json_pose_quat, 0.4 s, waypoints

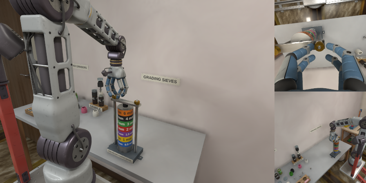R 623 51 322, 0 0 -100, 8 100 0, 31, tips 19 -23 147, 18 24 147, -18 23 146, -18 -23 146. Base. Camera 6 -414 599, 83 46 -32, 49 -87 3
{"arm": {"position": [0.623, 0.051, 0.322], "rotation": [0.000, -0.040, -0.999, 0.002], "gripper": 0.031, "thumb": [0.019, -0.023, 0.147], "index": [0.018, 0.024, 0.147], "middle": [-0.018, 0.023, 0.146], "ring": [-0.018, -0.023, 0.146]}, "base": [0.000, 0.000, 0.000]}

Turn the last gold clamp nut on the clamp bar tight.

{"arm": {"position": [0.617, 0.066, 0.322], "rotation": [0.001, 0.430, -0.903, -0.002], "gripper": 0.030, "ring": [-0.018, -0.023, 0.147]}}
